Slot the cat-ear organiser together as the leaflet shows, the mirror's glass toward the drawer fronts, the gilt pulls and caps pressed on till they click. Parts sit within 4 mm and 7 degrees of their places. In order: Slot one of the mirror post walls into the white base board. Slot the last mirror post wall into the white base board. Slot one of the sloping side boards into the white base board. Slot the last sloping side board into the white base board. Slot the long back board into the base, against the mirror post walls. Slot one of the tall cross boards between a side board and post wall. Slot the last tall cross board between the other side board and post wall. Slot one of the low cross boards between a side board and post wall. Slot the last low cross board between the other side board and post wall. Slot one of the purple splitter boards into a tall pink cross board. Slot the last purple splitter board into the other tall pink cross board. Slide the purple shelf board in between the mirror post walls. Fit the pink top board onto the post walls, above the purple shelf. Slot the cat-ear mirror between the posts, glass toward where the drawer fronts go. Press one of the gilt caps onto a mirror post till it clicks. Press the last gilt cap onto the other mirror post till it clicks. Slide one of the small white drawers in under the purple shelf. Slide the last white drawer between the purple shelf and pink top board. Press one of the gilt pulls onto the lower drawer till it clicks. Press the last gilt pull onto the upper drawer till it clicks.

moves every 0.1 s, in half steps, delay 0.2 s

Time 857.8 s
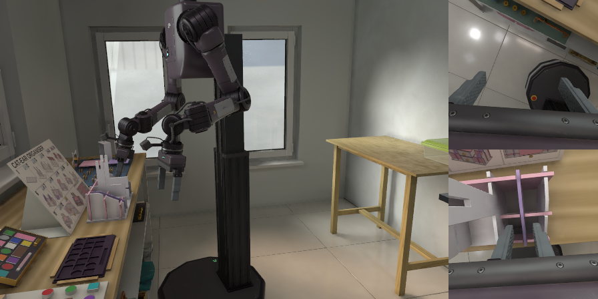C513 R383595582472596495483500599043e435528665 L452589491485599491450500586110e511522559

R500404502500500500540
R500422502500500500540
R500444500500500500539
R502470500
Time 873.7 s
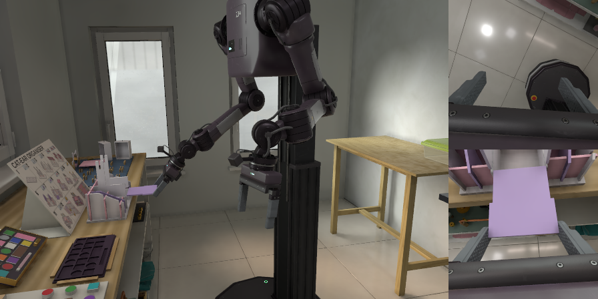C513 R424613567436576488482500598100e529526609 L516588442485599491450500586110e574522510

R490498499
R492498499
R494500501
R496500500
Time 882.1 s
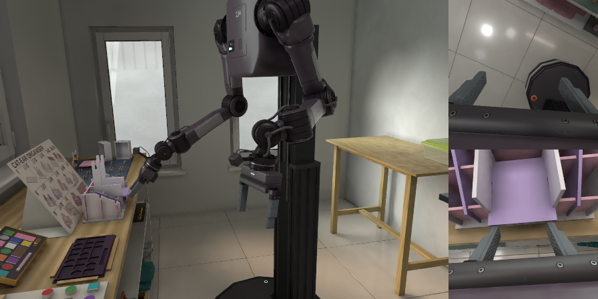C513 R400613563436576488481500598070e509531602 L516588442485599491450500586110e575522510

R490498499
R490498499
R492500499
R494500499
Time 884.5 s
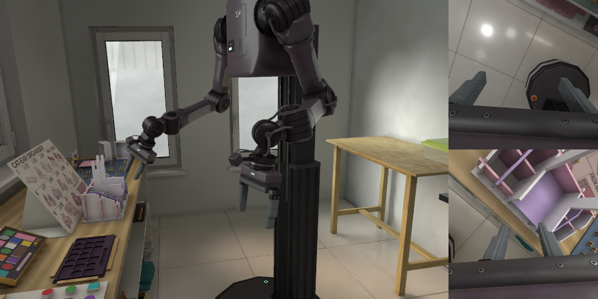C513 R404591557453588508418453533039e487525620 L516588442485599491450500586110e575522510

R501474490541456489500
R499474492541456491496
R499472492541456491500
R499472490541456491497
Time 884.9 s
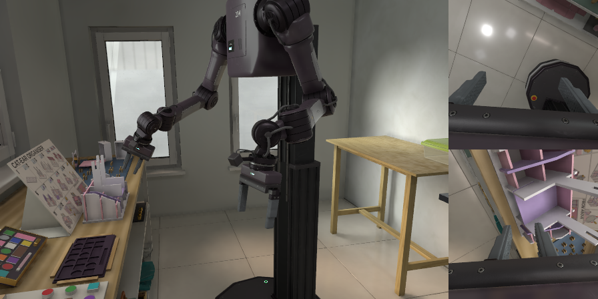C513 R404586555454586521411456489030e475521619 L516588442485599491450500586110e575522510

R499474490541456491500
R499474490541458491500
R499472490541458491500
R499472488541456491496
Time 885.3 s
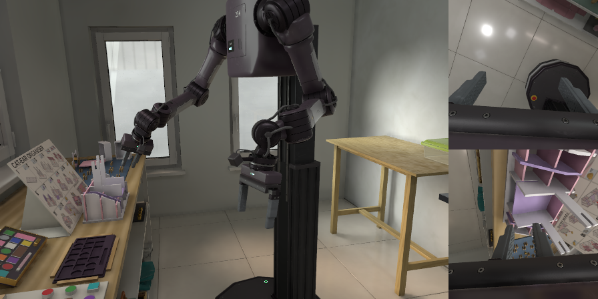C513 R403580553451581532420472448027e466517616 L516588442485599491450500586110e575522510

R499472488541456489500
R499470488541456489500
R499470488541456491500
R497472488541456491500
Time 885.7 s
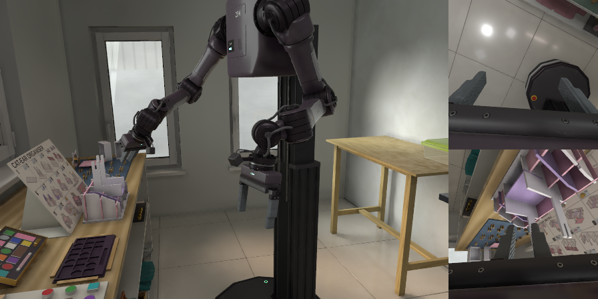C513 R403574551444573539441498419023e460514612 L516588442485599491450500586110e575522510

R497472488541458491500
R498472486541458491500
R498472486541456491500
R496472486541456491500
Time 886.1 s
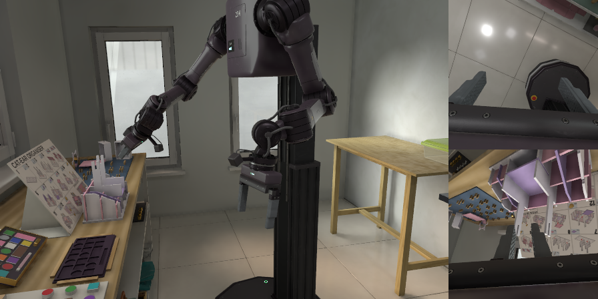C513 R402568548435564541472530409023e455510609 L516588442485599491450500586110e575522510

R496472486541456491500
R498472486541456491500
R498472486541456491500
R496472484541456491500
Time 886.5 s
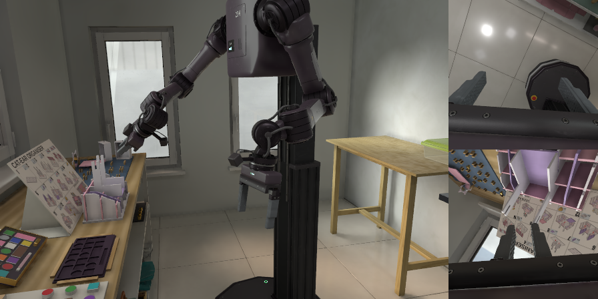C513 R401562544426556536505559419023e452507608 L516589442485599491450500586110e575522510

R498474484541456491500
R498474484541458491500
R498474484541458491500
R498474484539458491500
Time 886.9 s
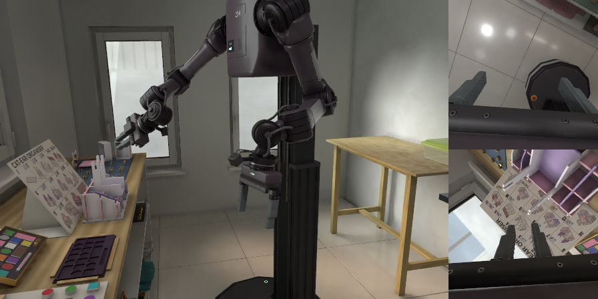C513 R400557540419551527533579448023e449504607 L516589442485599491450500586110e575522510

R500478486535462492500
R501484490530470495500
R501490494516484496500
hold
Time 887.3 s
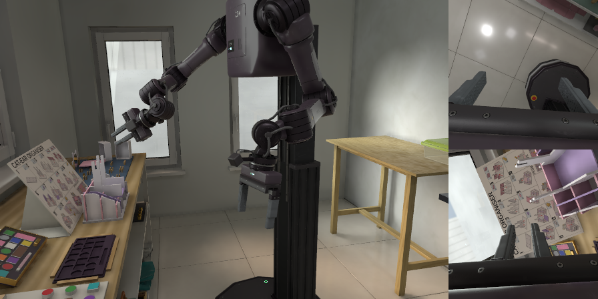C513 R400552537415550517548586485023e446500607 L516589442485599491450500586110e575522510

R502498502500500500500
hold
hold
B500498500
B499494501
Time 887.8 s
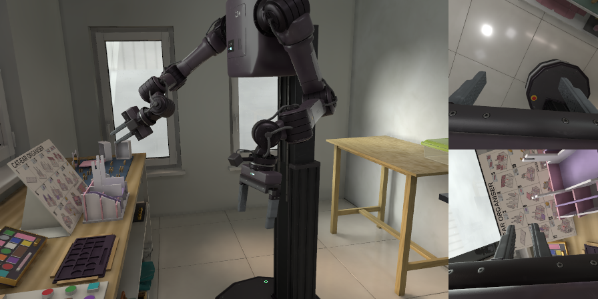C513 R400551536415550515549586491023e446500607 L516588442485599491450500586110e575522510

B498489502
B498485503
B498481504
B497477505
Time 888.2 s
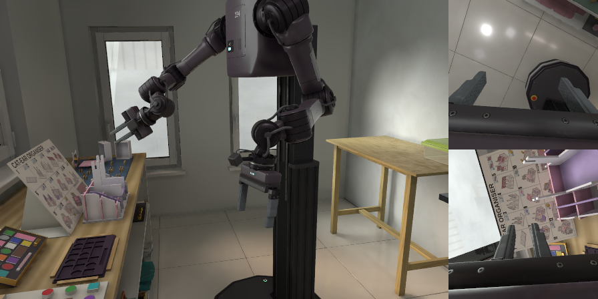C513 R399551539415550515549587491023e445500611 L516589445485599491449500586110e574522515

B496473506
B496469506
B496465507
B495461508
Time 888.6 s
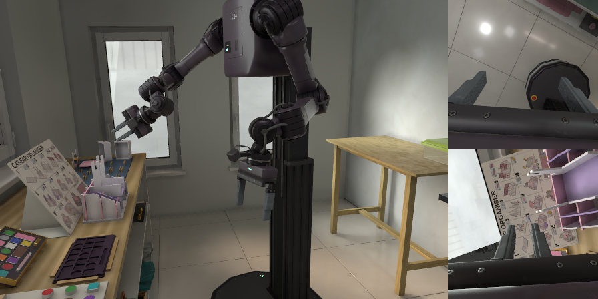C513 R396551548414550513550587492023e441500621 L515589456486599491448500585110e572522527

B494458508
B494455509
B494451510
B494448510
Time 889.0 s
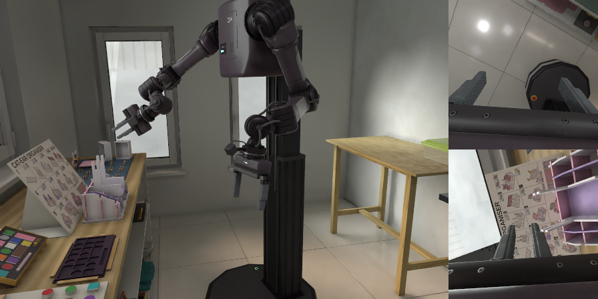C513 R392551563414550511550587493023e435500636 L513589474486599491446500584110e568522546

B493445511
B493443512
B492441512
B492439512
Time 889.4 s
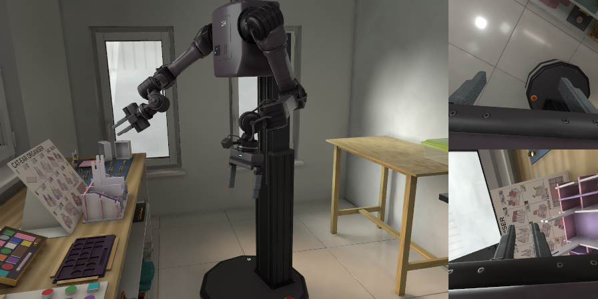C513 R386551581414550508550586495023e426500656 L510589496486599490443500582110e563522570

B492437512
B492435513
B492433513
B492432514
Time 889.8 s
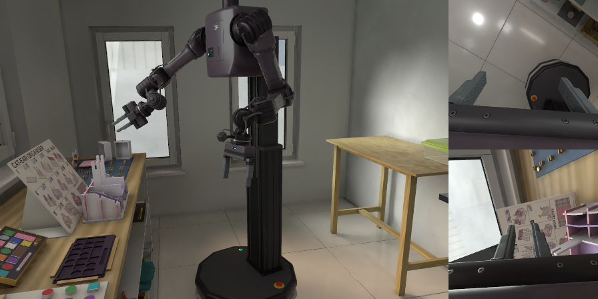C513 R379551602414550505550587497023e416500678 L505589522486599490440500580110e555522598

B491432514
B491431514
B491431514
B492431514
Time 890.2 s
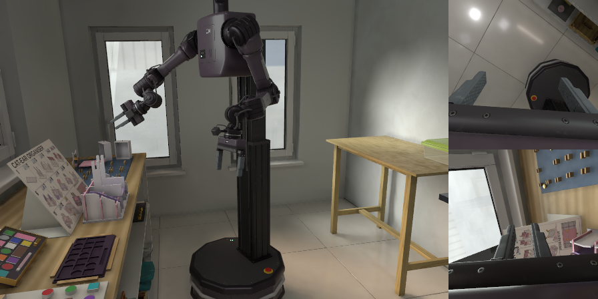C513 R370551622414550501550586499023e407500696 L500589547487599489437500577110e549522620

B492431514
B492431514
B491432513
B491433513
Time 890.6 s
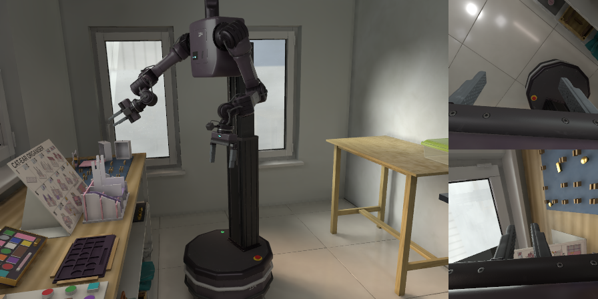C513 R359551647414550497550586501023e389500726 L492589578487599489433500574110e535522658

B492435513
B492436513
B492438512
B492440512
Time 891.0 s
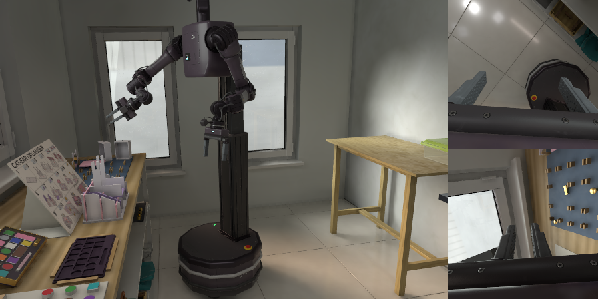C513 R348551669414550494550586503023e376500748 L484588605488599488430500572110e524522686

B493442512
R502498500 B493445511
B493448510
B494451510
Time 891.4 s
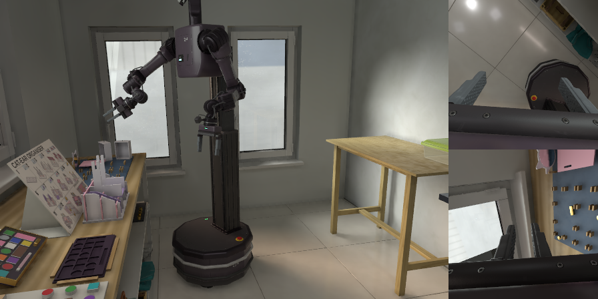C513 R338551687414550491550586505023e362500767 L476588628488599488428500569110e513522710

B495454510
B495457509
B494460508
B495464507
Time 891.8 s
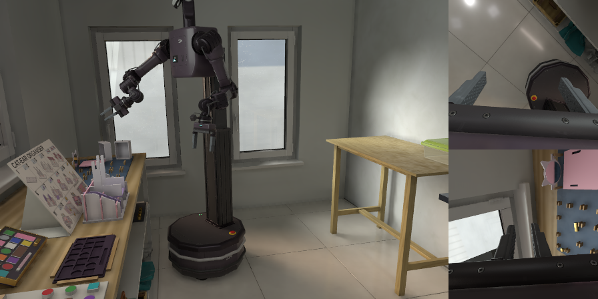C513 R329551701414550488550586507023e351500782 L469588646489599487426500567110e504522730

B496468506
B496472505
B497476505
B498480504
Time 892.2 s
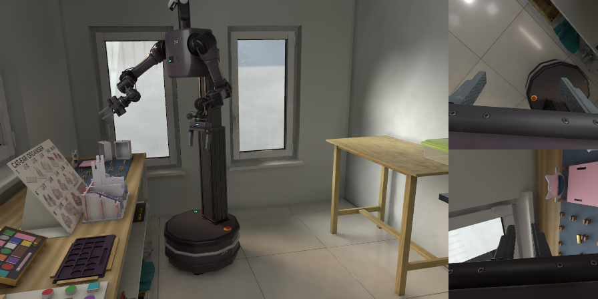C513 R322551711415550486550586507023e344500793 L463588659489599487424500565110e497522743

B498484503
B498488503
B499493502
hold
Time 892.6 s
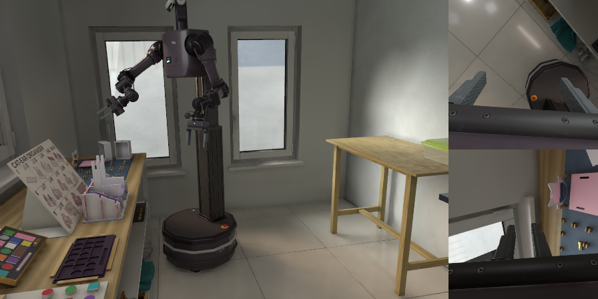C513 R319551716415550486550586508023e340500797 L461588665489599487424500565110e494522749

hold
hold
hold
hold
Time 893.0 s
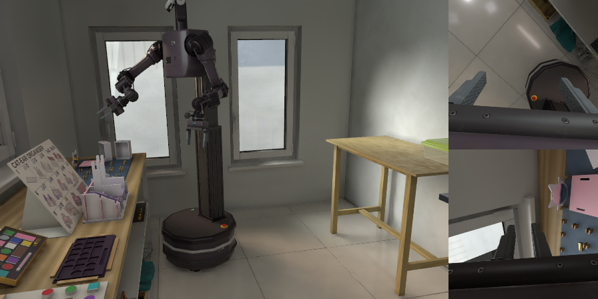C513 R319551716415550486550586508023e339500798 L461589666489599487424500564110e493522751

hold
R501500504 L501500502
R501508502e499506498 L501508502e499510498
R500518500e499518498 L502518500e499522498
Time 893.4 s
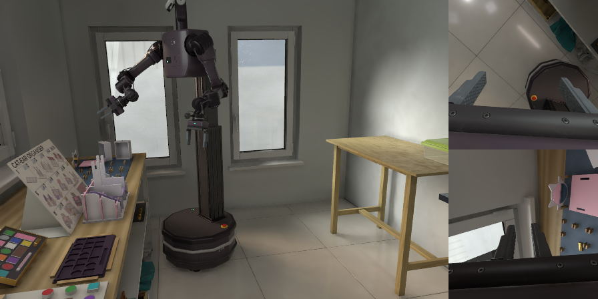C513 R319551716415550485550586508023e339500798 L461589666489599487424500564110e493522751

R500528500e500532498 L500528500e499534498
R501536502e500538498 L500538500e499540498
R501546502e499538496 L500546502e506540499
R501550502e497534493 L501550502e513538499
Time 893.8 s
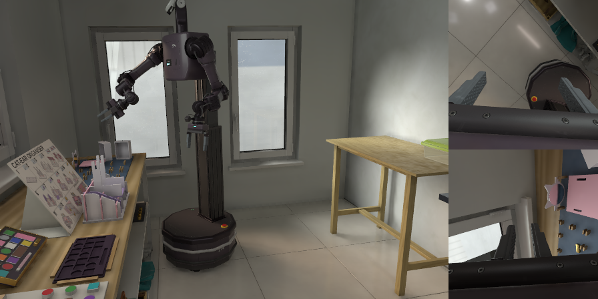C513 R319558716415550486550586508023e339506798 L461595666489599487424500564110e493528750

R501544502e497536495 L501546502e507540497
R502538500e499538498 L501540502e500542498
R501538502e500540498 L500538502e498542500
R501540502e499538498 L500540502e500540498
